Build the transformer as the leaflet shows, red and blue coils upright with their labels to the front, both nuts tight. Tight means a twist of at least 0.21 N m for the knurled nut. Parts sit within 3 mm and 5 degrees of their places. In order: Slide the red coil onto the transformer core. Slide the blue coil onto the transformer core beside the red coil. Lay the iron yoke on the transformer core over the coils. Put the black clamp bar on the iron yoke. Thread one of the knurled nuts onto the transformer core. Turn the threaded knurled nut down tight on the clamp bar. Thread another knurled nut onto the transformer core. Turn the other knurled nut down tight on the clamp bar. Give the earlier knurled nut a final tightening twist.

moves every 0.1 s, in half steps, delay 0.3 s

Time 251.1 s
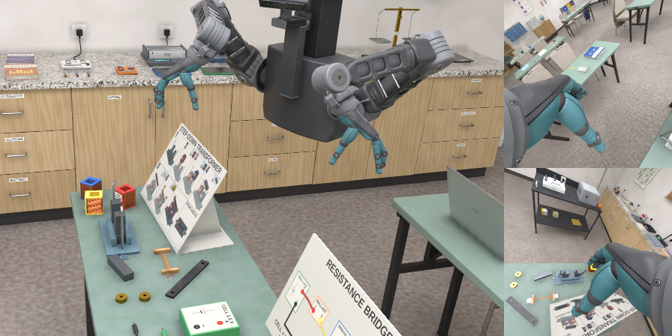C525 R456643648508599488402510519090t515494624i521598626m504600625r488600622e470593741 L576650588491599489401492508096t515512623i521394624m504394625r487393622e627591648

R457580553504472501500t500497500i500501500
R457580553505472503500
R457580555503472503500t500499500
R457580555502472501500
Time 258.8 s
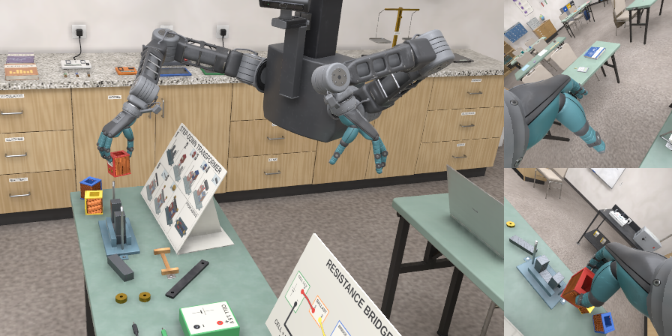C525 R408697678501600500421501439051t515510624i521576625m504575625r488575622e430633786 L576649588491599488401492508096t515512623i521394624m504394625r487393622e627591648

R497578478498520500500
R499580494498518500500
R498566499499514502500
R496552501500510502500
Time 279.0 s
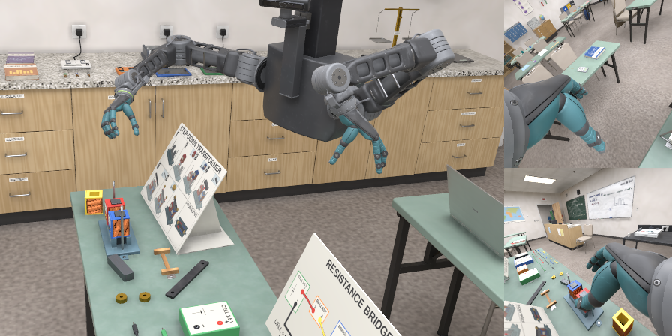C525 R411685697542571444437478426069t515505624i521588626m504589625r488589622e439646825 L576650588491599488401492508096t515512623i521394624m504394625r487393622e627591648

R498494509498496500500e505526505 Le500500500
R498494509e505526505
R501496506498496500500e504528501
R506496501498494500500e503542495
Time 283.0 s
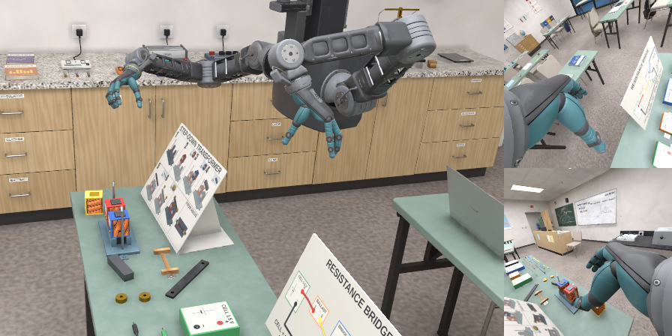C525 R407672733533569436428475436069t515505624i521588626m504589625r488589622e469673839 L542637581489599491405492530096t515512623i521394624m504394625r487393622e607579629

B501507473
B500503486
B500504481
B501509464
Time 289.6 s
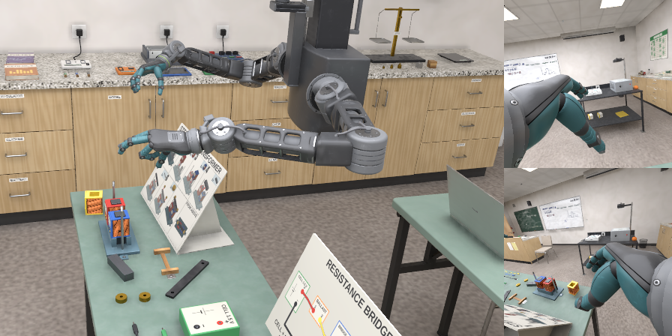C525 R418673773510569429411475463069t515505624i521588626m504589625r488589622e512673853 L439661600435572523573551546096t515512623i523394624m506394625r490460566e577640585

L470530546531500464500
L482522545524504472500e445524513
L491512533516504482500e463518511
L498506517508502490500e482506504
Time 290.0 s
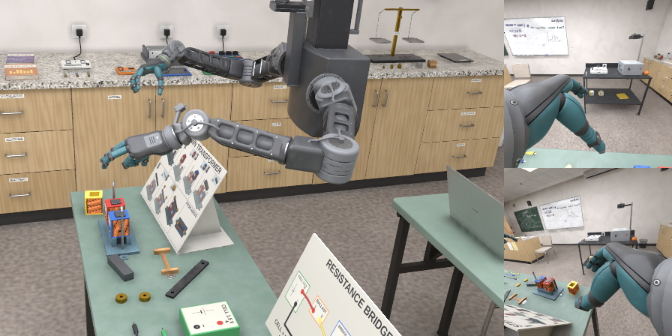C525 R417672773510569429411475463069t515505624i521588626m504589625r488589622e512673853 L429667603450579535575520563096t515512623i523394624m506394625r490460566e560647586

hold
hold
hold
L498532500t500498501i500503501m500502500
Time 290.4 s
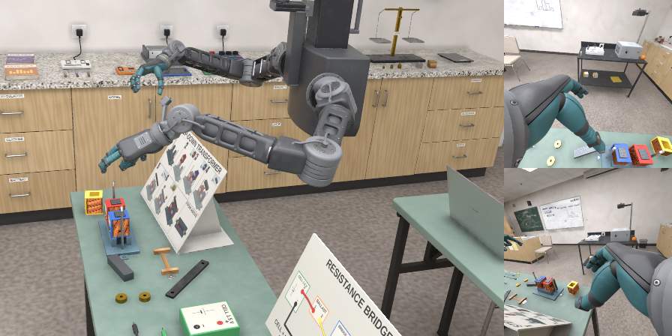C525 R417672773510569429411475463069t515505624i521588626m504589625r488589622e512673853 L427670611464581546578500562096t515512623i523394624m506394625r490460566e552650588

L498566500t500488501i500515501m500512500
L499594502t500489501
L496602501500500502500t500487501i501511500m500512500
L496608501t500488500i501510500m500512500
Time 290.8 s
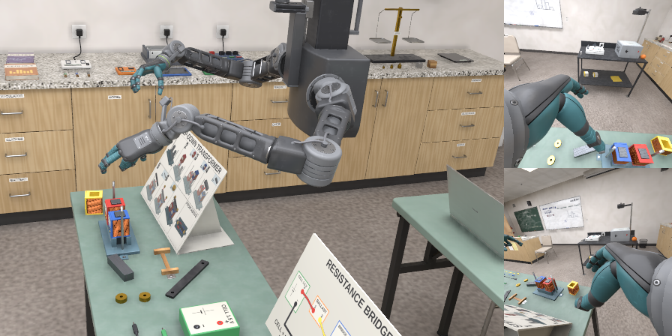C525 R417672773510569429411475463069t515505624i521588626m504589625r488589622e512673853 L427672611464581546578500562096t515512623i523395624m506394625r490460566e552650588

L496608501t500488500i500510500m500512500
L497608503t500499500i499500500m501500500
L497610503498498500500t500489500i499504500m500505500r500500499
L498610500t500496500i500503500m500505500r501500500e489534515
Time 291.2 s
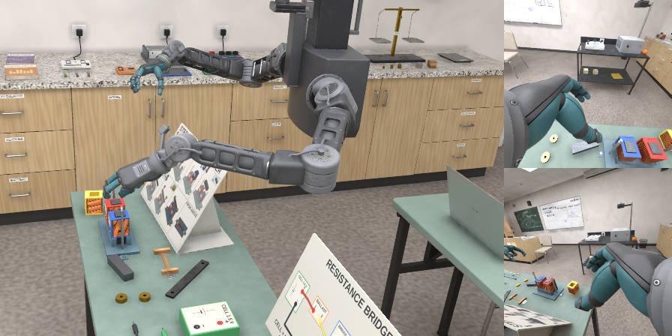C525 R417672773510569429411475463069t515505624i521588626m504589625r488589622e512673853 L426693611463581546578500562071t515497625i524411626m506409625r490460566e553656589

L498608500t500497500i501504500m500505500r500500501e488534517
L496602501500500502500t500495499i500503499m500504499r500500501e486536520
L496596501t501482497i499509499m500509498r500500497
L498580500t500496500i500503500m500503500r500500499
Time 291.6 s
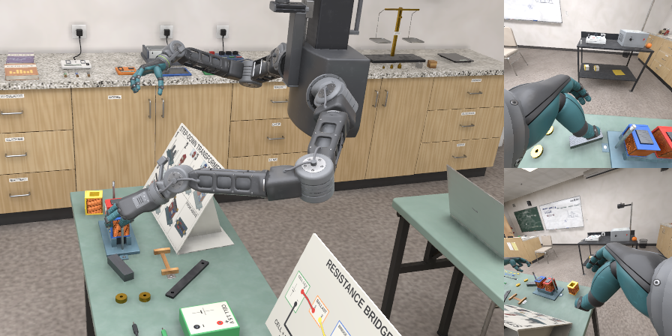C525 R418672773510569429411475463069t515505624i521588626m504589625r488589622e512673853 L425716612463581546578500562054t515486625i523418626m506417625r490460566e551664592

L500564500t500506501i501498501m500498501
L500536500t499511501i501495500r500500502
hold
hold
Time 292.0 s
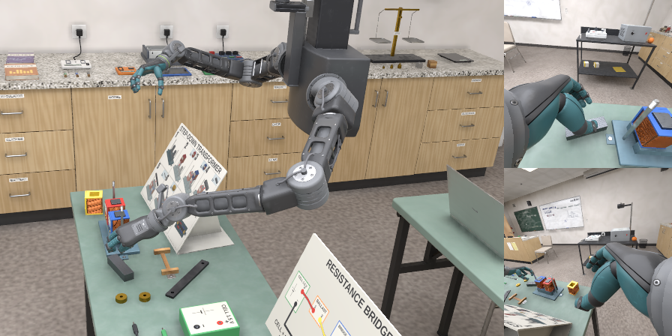C525 R418672773510569429411475463069t515505624i521588626m504589625r488589622e512673853 L424736612463581546578501562036t516475623i523425625m506425624r490460564e548672596

hold
L495526495t500496500i500504500m500504500
L490552492498500499500t501490499m500504499r500500499
L493558496t500496500m500504500r499500500
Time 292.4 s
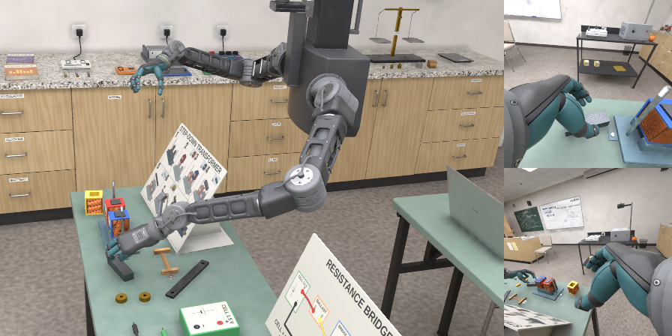C525 R418672773510569429411475463069t515505624i521588626m504589625r488589622e512673853 L424741612463581546578501562051t515486624i524420625m506420625r490460566e547674597

L496544499t501490499i499504500m500505499r500500499
L500528498500502500500t500503500i500501500m500501500r500500501
Lr501500500
L500500498500500500500t499505501
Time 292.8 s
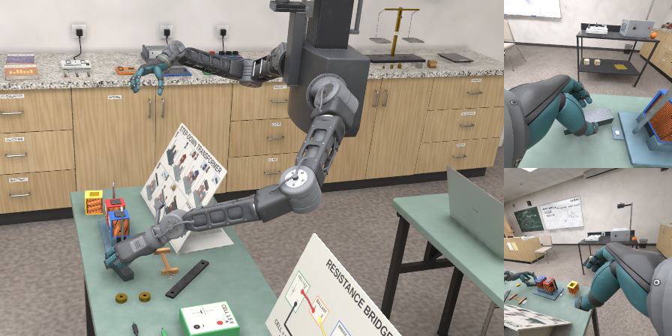C525 R417672773510569429411475463069t515505624i521588626m504589625r488589622e512673853 L423749611463581545578501562041t515480624i524424625m506423625r490460566e544677600

hold
Lr499500500
Lt500494500i500504500m500504500
hold
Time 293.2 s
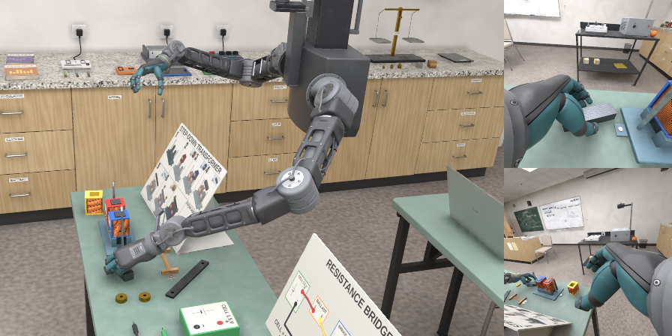C525 R417672773510569429411475463069t515505624i521588626m504589625r488589622e512673853 L423752610464581545579501562042t515482624i524425625m506425625r491460566e543678601

Lt500494499i500504500m500504500
Lt500495499i500504500m500504500
Lt500496500i500504500m500504500
Lt500502500i500504500m500504500
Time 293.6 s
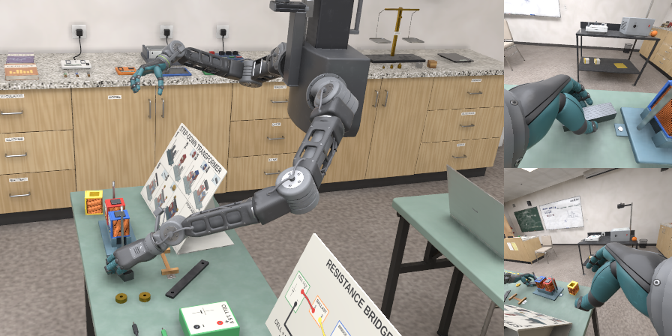C525 R418672773510569429411475463069t515505624i521588626m504589625r488589622e512673853 L423752610464581545579501562034t515478625i524428625m506428625r490460566e543678601

Li500504500m500504500
Li500504500m500504500
Li500502500m500505500
L500500502t501487498i499505499m500505498r500500499
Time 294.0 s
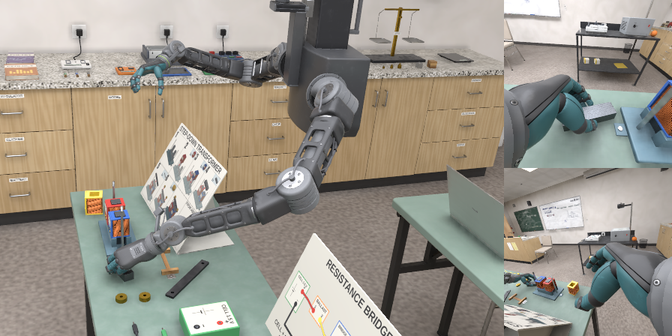C525 R418672773510569429411475463069t515505624i521588626m504589625r488589622e512673853 L423752610464581545579501562029t515476624i524432625m506432625r490460566e543678601

Lt502473492i498512496m500511495r500500497
Lt504463486i497517494m499516492
Lm499517492r500500497
Lt504465486i498519493m499518492r500500497
hold
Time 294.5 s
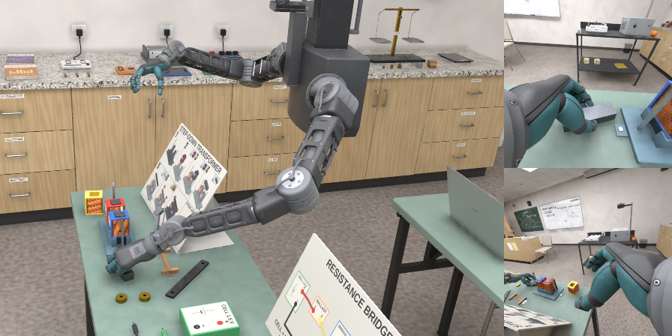C525 R418672773510569429411475463069t515505624i521588626m504589625r488589622e512673853 L423752610464581545579501562025t515475624i524435625m506435625r490460565e543678601

Lr500500497
hold
L500494500r500499497
L500470500
L498438500
L495408497r500499498e518460471
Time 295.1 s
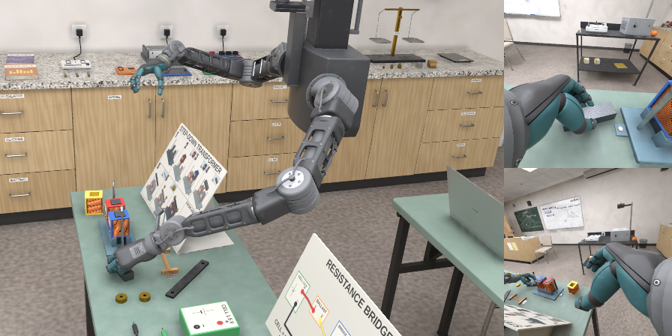C525 R418672773510569429411475463069t515505624i521588626m504589625r488589622e512673853 L423752610464581545579501562024t515474624i524435625m507435625r490460560e543678601

L497392497e515452468
L498390500
L498394509
L492402527500506500500t506464486r500499499
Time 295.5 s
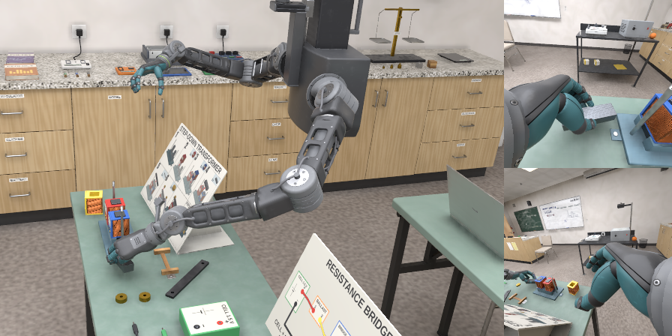C525 R418672773510569429411475463069t515505624i521588626m504589625r488589622e512673853 L423742611464581545579501562024t514474624i524436625m507435625r490459557e545674598

L486408544500512500500
L480422564500514500500
L479438577502514500500
L475454588502516501500t507464485e464498512
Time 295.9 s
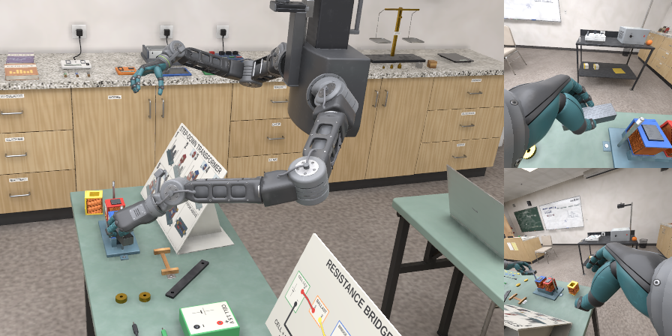C525 R418673773510569429411475463069t515505624i521588626m504589625r488589622e512673853 L423721613464582545579501561024t513474624i524436625m507435625r490458556e548666593

L474464592500516502500e458500516
L473474597500514500500e454508523
L473486597500514500500e453512527
L475508588500514502500e457516528
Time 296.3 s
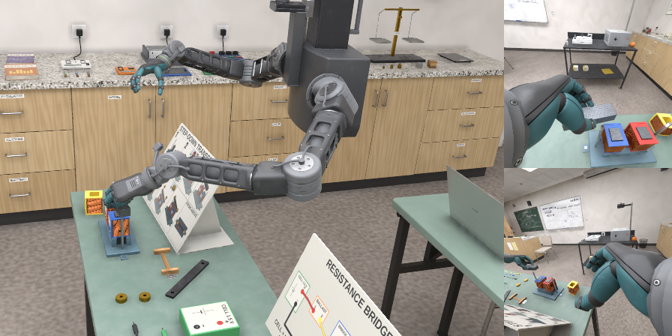C525 R418673773510569429411475463069t515505624i521588626m504589625r488589622e512673853 L419708629469581549585501552024t514474624i524436625m507435625r490457555e543664595

L479534570500514502500e466520529
L489552542502512500500
L495558513502510500500
L500554498500508500500
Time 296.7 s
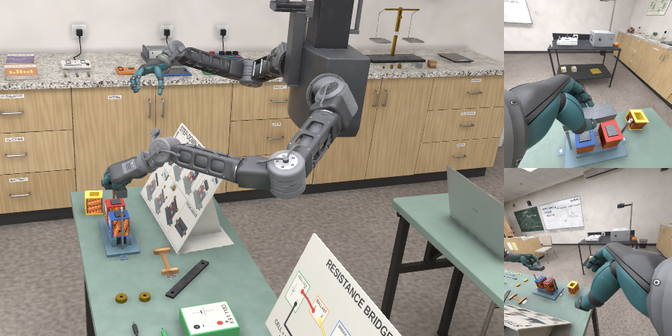C525 R418672773510569429411475463069t515505624i521588626m504589625r488589622e512673853 L414706649474581552590501543024t514474624i524436625m507435625r490457555e533666600

L499542496500506502500
L498520499
hold
hold
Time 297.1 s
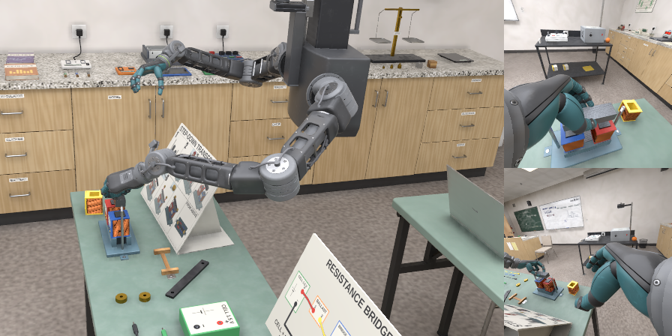C525 R418673773510569429411475463069t515505624i521588626m504589625r488589622e512673853 L413718655478581555593501536024t514474624i524436625m507435625r490457555e531671604

L500496498
L500498498t507464484
L500504498500498498500
L497510497501498496500
L498512499
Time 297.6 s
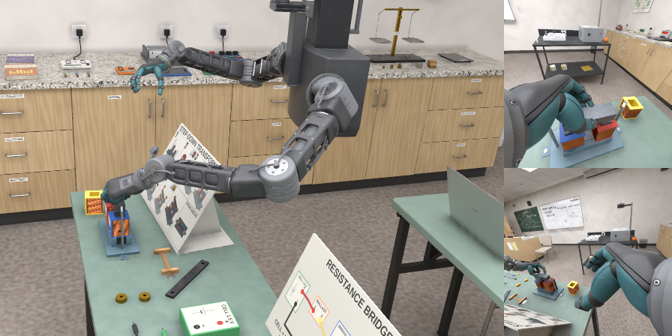C525 R418673773510569429411475463069t515505624i521588626m504589625r488589622e512673853 L412721655478581555594501535024t514474624i524436625m507435625r490457555e531672605

L498506499
L500502498500498500500
L500500498
hold
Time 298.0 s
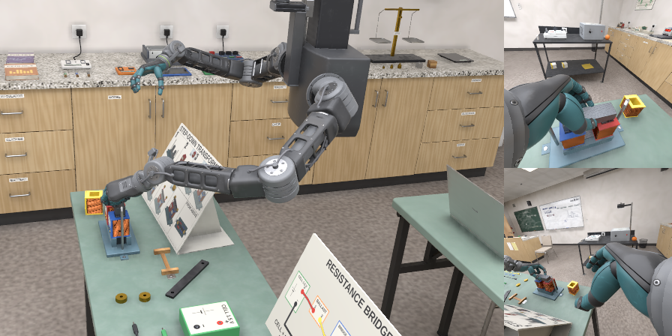C525 R418673773510569429411475463069t515505624i521588626m504589625r488589622e512673853 L412723654480581555593499536024t515474624i524435625m507435625r490457555e530673606

hold
hold
L498500499t503481494i498509497m499509496
Lt499500500i500501500m500501500
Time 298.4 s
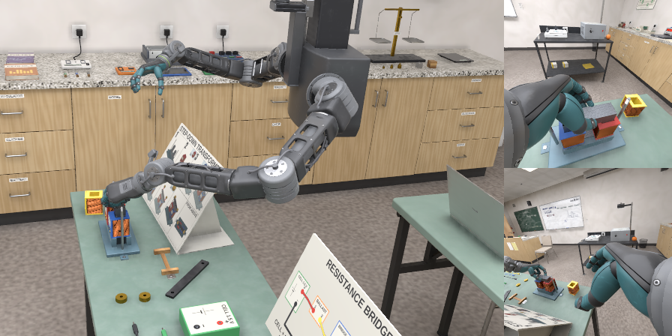C525 R418673773510569429411475463069t515505624i521588626m504589625r488589622e512673853 L412724654479581555593499536024t515474624i524435625m507435625r490457555e530673606

Lt500502500i500498500m500498500
Lt500503500i501496500m500496500
Lt501508500i500490500m500490500r500501503
Lr500502506
Lt500505500i499494500m500494500r500502508
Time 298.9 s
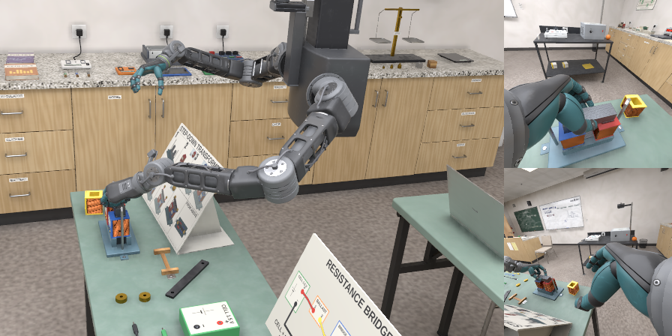C525 R418672773510569429411475463069t515505624i521588626m504589625r488589622e512673853 L412724654479581555593499536027t515477624i524434625m507434625r490457555e530673606

Lt499500500r500502506
Lt500498500r500501505
hold
hold
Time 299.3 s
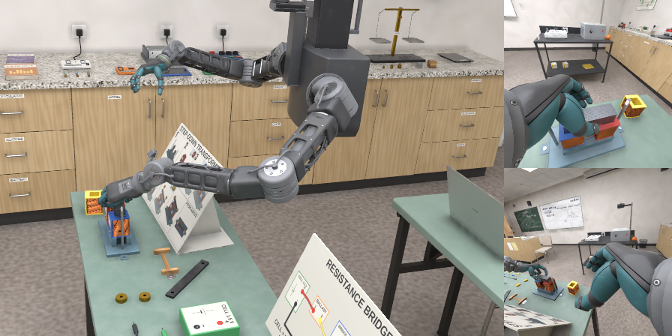C525 R418673773510569429411475463069t515505624i521588626m504589625r488589622e512673853 L412724654479581555593499536044t515484624i524425625m507425625r490459561e530673606

L500484500
L500466500
L500452500
L500452500e499476488
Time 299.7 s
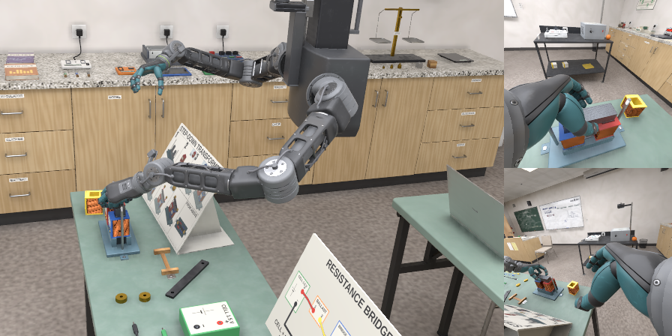C525 R418673773510569429411475463069t515505624i521588626m504589625r488589622e512673853 L412724654479581555593499536042t515482624i524425625m507424625r490460566e530673606

L500468502
L500488500
hold
hold
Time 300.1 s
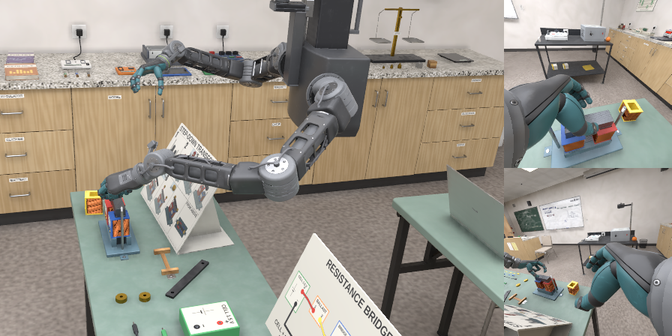C525 R418672773510569429411475463069t515505624i521588626m504589625r488589622e512673853 L412716654479581555593499537042t515482624i524425625m507424625r490460566e530670604

hold
Lt500503501i499495501m499505498
Lt500512502i497485502m499520487
Lt500523501i496479501m499527471
Lt500526498i495477498m500525456
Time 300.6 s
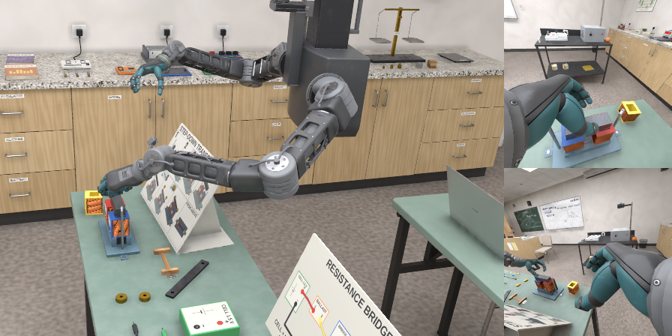C525 R418672773510569429411475463069t515505624i521588626m504589625r488589622e512673853 L412714654479581555593499536042t515482624i524425625m507424625r490460566e530669604

Lt500519497i494484497m501514467
hold
Lm500501493
Lm500500495
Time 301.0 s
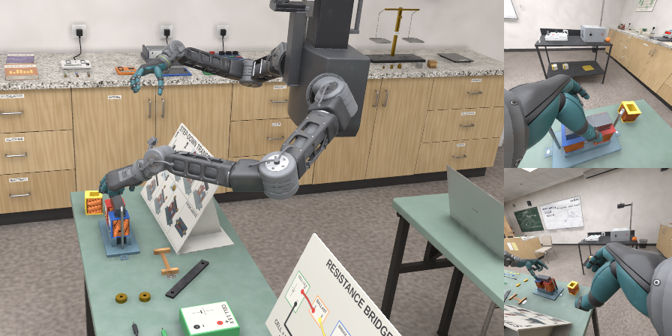C525 R418672773510569429411475463069t515505624i521588626m504589625r488589622e512673853 L412714654479581555593499536060t515503625i520403627m505452596r490460566e530669604

L500494500500502500500t500495501i499505501m500499496
L500466500495508497500t500489501i500512501
L501438498489514496500t500486501i500512500
L522436479485520495500t500488498i500507499
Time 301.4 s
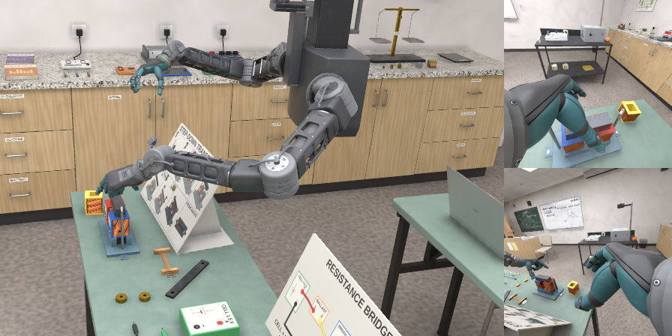C525 R418672773510569429411475463069t515505624i521588626m504589625r488589622e512673853 L412714654479581555593499536070t515512623i515397624m506457576r490460566e530669604

L550458460483522496500t500489492i500508489
L571496444483524496500t500487484i500512482
L576526439483524496500t501490485i501510484
L576544439481524496500t501489489i501509491
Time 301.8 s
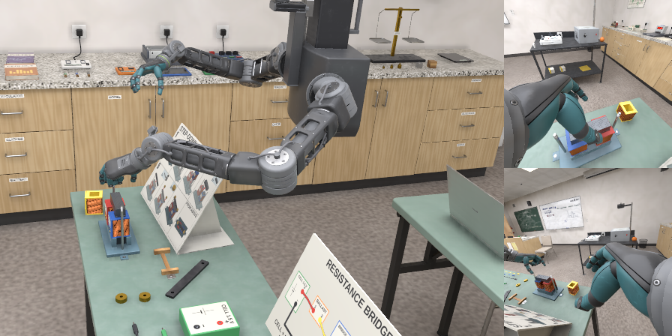C525 R417672773510569429411475463069t515505624i521588626m504589625r488589622e512673853 L414705653485585551596500528050t515498624i515410625m506456574r490460566e530664601

L576546439481524496500t500497498i500500501
L576548439481524498500t500490497i501507497m500500498r500499498
L576548437481524498500t500498499i501503499m501500500r501500500
L576550437482524500500t501491496i502511495m500500498r500500499
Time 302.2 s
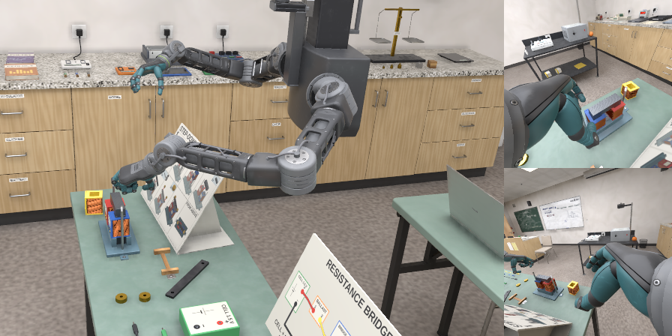C525 R417672773510569429411475463069t515505624i521588626m504589625r488589622e512673853 L429708640495591541599500512029t516484608i516423608m506456574r490460566e542660594

L576548439482524500500t501500500i500500501m500500501r500500501
L576550439482522500500t500498499i500504499m499500500
L576550439482522502500t500503501i499496502m500500502r500500501
L575552442482524504500t500502501m500500501
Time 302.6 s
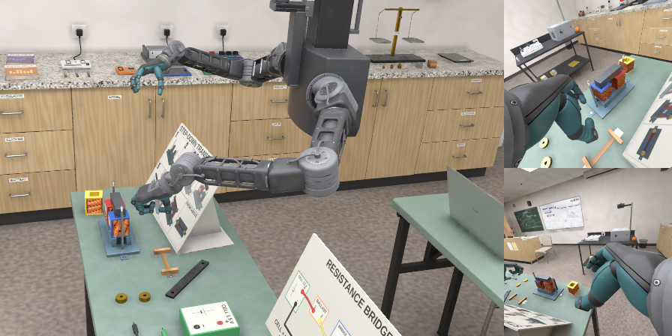C525 R418672773510569429411475463069t515505624i521588626m504589625r488589622e512673853 L445718626502596528600500494019t516477606i517430607m507456573r490460565e555657589

L573556444482524504500
L562564451482522504500
L550570460484520504500
L530570479487518505500
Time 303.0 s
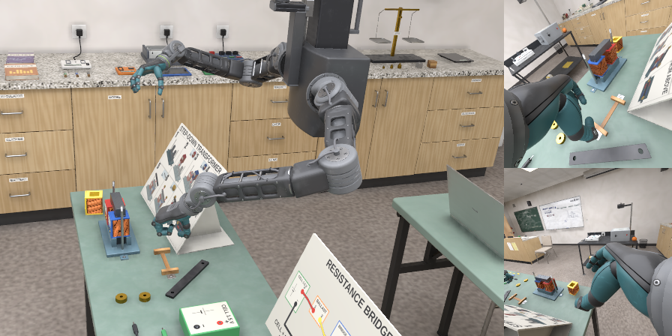C525 R418672773510569429411475463069t515505624i521588626m504589625r488589622e512673853 L461729613503599514598500478019t517477606i517429607m506456574r490460566e567653586

L511562493489514505500e488516503
L500538500492508502500
hold
hold
